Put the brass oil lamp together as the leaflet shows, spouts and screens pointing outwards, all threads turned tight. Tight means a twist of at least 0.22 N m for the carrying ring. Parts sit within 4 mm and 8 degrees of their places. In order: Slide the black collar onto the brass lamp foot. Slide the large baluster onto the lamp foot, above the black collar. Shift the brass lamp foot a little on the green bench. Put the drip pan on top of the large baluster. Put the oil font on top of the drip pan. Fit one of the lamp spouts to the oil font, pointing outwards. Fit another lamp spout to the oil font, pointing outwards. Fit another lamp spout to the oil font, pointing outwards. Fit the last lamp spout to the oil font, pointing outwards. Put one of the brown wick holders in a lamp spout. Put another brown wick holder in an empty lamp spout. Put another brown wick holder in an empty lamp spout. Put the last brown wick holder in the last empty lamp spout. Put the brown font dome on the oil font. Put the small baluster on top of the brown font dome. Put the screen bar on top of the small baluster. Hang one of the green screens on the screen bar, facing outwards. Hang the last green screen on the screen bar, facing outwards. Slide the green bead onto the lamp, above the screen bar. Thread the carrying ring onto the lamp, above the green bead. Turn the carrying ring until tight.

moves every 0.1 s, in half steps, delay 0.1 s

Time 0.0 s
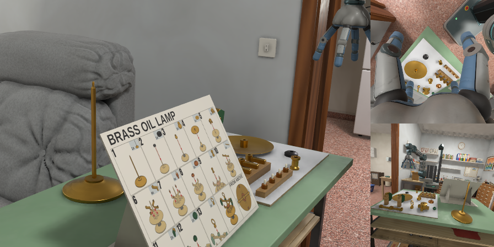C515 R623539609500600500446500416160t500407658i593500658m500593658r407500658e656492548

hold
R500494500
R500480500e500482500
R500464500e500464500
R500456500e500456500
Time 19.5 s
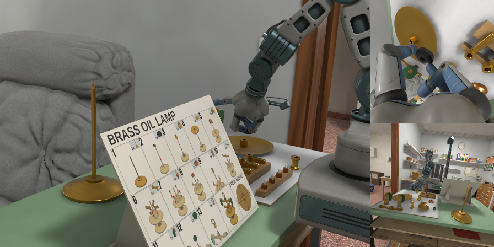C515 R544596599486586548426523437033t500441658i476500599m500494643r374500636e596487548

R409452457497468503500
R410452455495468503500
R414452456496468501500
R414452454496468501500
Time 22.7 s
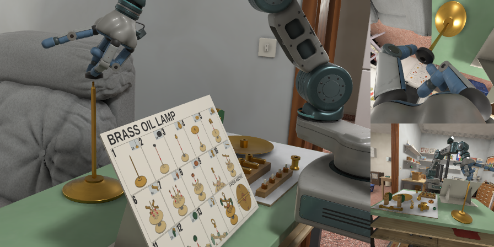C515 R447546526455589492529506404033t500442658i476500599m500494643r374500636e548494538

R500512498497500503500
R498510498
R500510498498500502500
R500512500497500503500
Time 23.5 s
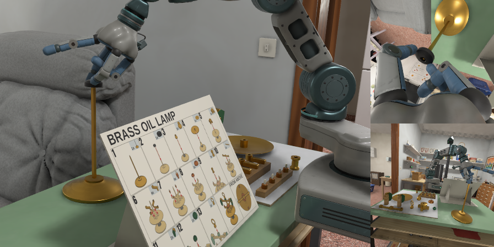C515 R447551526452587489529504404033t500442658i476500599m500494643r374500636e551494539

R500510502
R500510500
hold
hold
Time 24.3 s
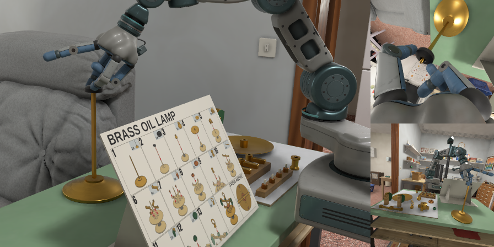C515 R447555526451587489529504404033t500442658i476500599m500494643r374500636e551494539

R502564500
R502578500
R500586500e487526501
R500590500e484530500
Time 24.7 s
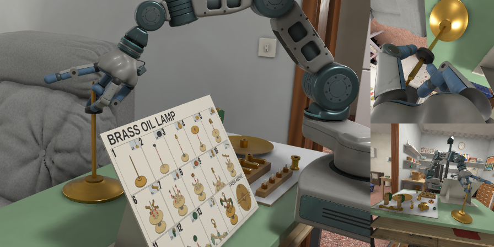C515 R447569526452587489529504404033t500442658i476500599m500494643r374500636e549497540

R502590500500500500500e482530500
R502590500
R500588500
R500588500
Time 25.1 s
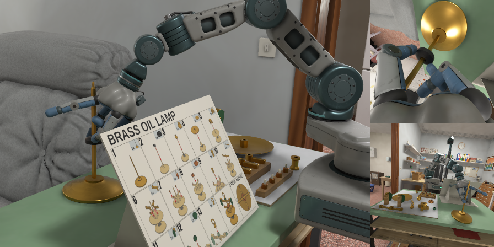C515 R447589526452587489529504404033t500442658i476500599m500494643r374500636e545503540

R500584500
R502570500
R502554500
R500538500
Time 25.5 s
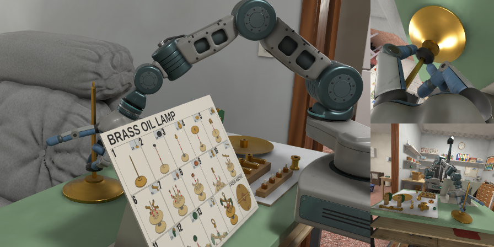C515 R447606526452587489529504404033t500442658i476500599m500494643r374500636e540510539

R500524500
R502510500
hold
hold
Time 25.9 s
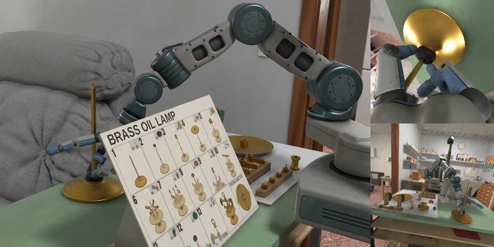C515 R447610526452587489529504404033t500442658i476500599m500494643r374500636e538512539

Rt500484499m500504504
Rm500505504
Rt500484499m500506505
Rt500494500m500503503
Rt500501501m500500502
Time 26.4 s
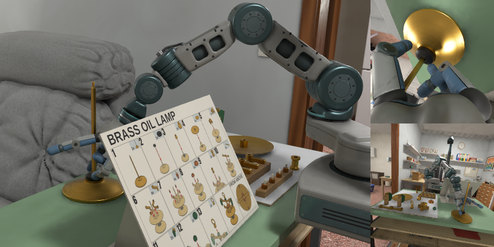C515 R448610526452587489529504404052t500427657i476500599m500498647r374500636e538512539

Rt500504501
Rt500504500m500499500
hold
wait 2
R501488496
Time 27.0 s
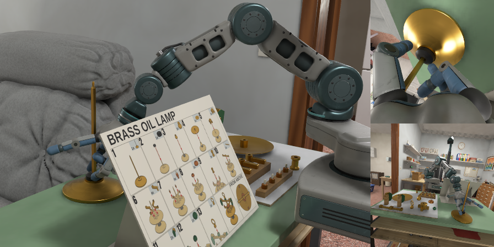C515 R448610526452587489529504404049t500429658i476500599m500498648r374500636e538512539

R505476495
R522462495
R544452498
R566448499
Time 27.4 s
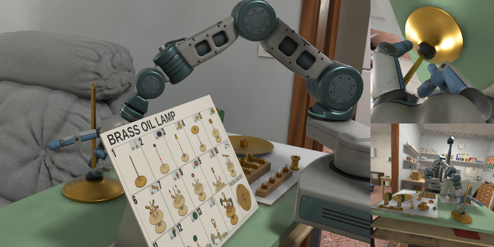C515 R449605525452587489529504404049t500429658i476500599m500498648r374500636e541509539

R579446504
R577444522
R573440539
R570442553
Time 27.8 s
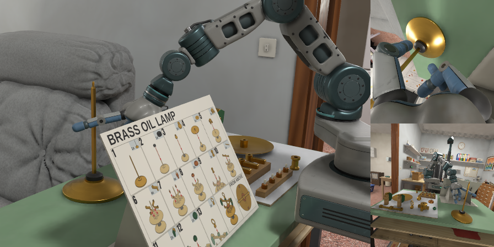C515 R465593527451587489529504404049t500429658i476500599m500498648r374500636e557498541

R571448559
R572456563
R573464568
R574474570498506498500
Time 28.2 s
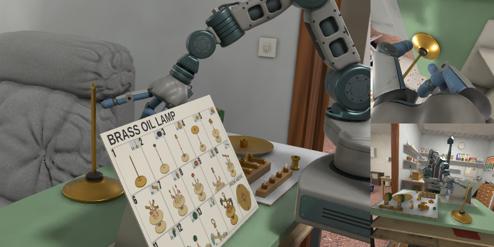C515 R480582539451587489529504404049t500429658i476500599m500498648r374500636e574490546

R576482573498514498500
R573492568500524498500
R569500565500532498500
R564508562500536498500e553500492
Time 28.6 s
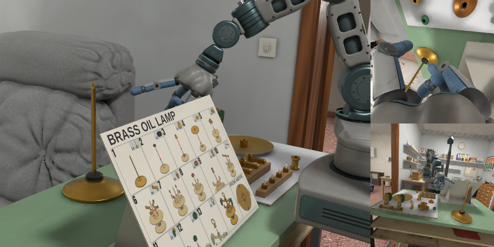C515 R496578554451587494519504402049t500429658i476500599m500498648r374500636e590486549

R562516561500536500500e546500494
R563522557500536500500
R557528556500536500500
R555536556500536498500
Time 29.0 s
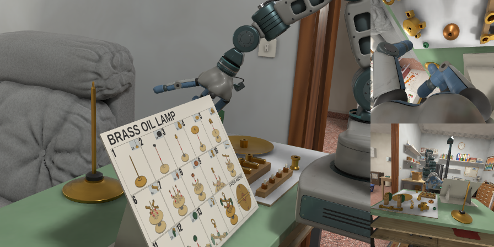C515 R509581568451587507492504400049t500429658i476500599m500498648r374500636e600485548

R555542554502536498500
R552548551502536498500
R549552546500534500500
R544552541500526500500
